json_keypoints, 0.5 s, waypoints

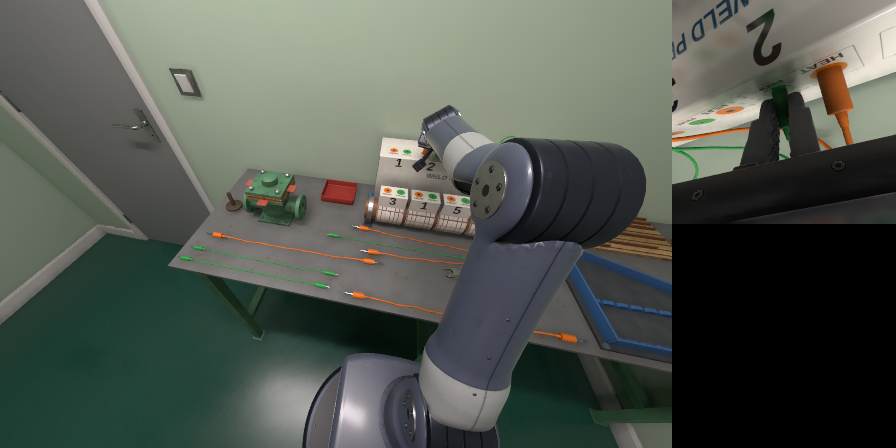R 708 -16 1089, 73 -27 -62, 34 94 0, 11. Base. Head 12 48. Camera 19 170 1453, 65 14 -74, 21 -98 0
{"arm": {"points": [619.8, 15.9, 1163.8, 702.5, -30.9, 1089.0, 713.3, -1.6, 1089.0]}, "base": [0.0, 0.0, 0.000], "head": [0.209, 0.838]}

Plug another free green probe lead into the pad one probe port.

{"arm": {"points": [589.7, 19.7, 1186.8, 670.5, -29.1, 1109.7, 684.0, 11.9, 1110.0]}, "base": [0.1, 0.0, 0.000]}
